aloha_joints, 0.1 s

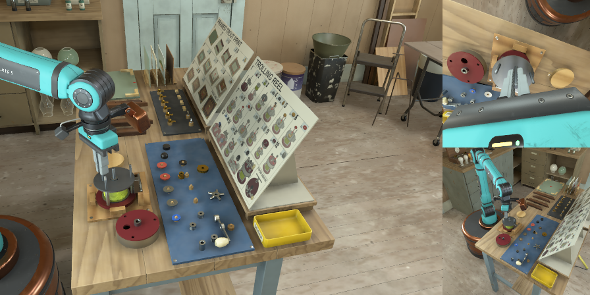R joints 50 -7 106 0 80 -59, 402 -402 105, 0 0 -100, -16 99 0, 7. Camera 113 -1252 742, 53 65 -54, 80 -60 6
[0.866, -0.114, 1.854, -0.002, 1.401, -1.031, 0.07]

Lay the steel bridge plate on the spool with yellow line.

[0.865, -0.113, 1.853, -0.002, 1.401, -1.030, 0.16]
